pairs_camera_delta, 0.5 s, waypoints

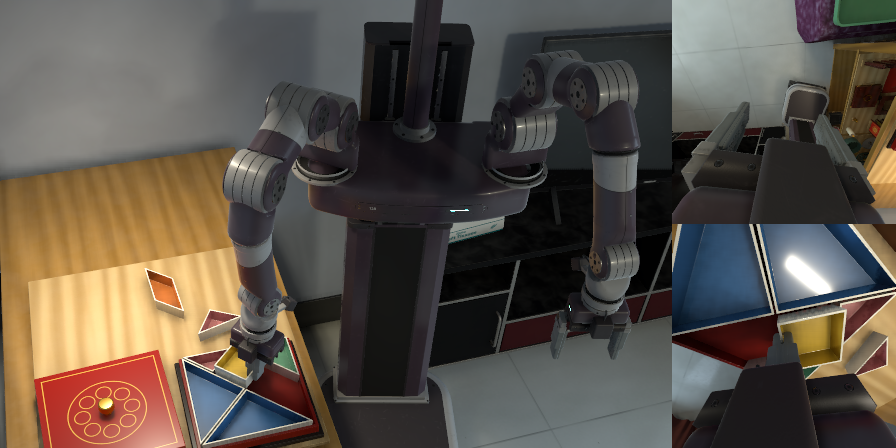R -161 293 1815, -10 73 68, -87 -39 29, 2. L 445 225 1627, -4 75 66, -100 -1 -4, 94. Base. Camera 1485, 4 -75 -66

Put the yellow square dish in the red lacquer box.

R: position x=-2 y=+16 z=+15 rotation rx=+0.0 ry=+0.0 rz=+0.1 grip=-2 | L: position x=+0 y=+0 z=+0
